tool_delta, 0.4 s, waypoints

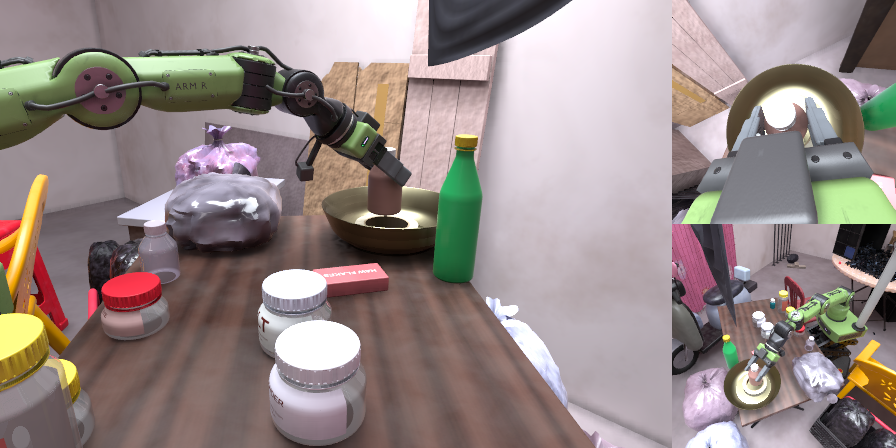R 95 189 787, 68 62 38, 49 0 -87, 58. Camera 1014, 0 34 94, 100 -1 0

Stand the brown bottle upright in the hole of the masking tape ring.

R495501506500501500495
